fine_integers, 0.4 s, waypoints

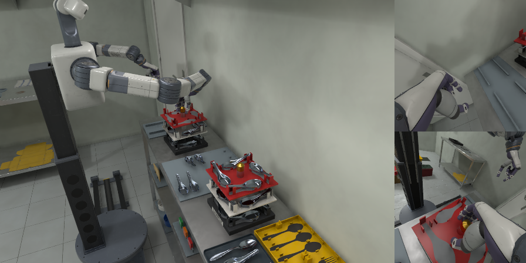R 519 -101 225, -23 -10 -97, -43 90 0, 47, tips 15 17 124, 21 77 125, 4 79 126, -12 82 122, -27 80 109. L 490 304 291, 0 0 -100, -100 0 0, 19, tips 15 -23 124, 15 -70 126, 6 -43 73, -10 -40 66, -21 -39 59. Base. Camera 8 -1467 847, 35 81 -46, 90 -42 -5
51887,-10138,22480,6332,-28233,751,4666,1490,1670,12400,2124,7744,12519,436,7927,12586,-1178,8202,12199,-2715,8047,10882,49017,30439,29074,-22155,22237,66,1877,1488,-2293,12447,1502,-7028,12589,631,-4311,7347,-1000,-4034,6594,-2126,-3877,5913,0,0,0

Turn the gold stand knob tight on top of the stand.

51331,-9235,22452,6201,-28308,742,4537,1499,1664,12399,2120,7705,12517,402,7780,12498,-1278,7702,12099,-2715,7947,10882,49093,30299,29071,-22153,22241,83,1843,1498,-2252,12450,1488,-6984,12585,592,-4360,7295,-1003,-4038,6569,-2092,-3881,5920,3,-9,-1
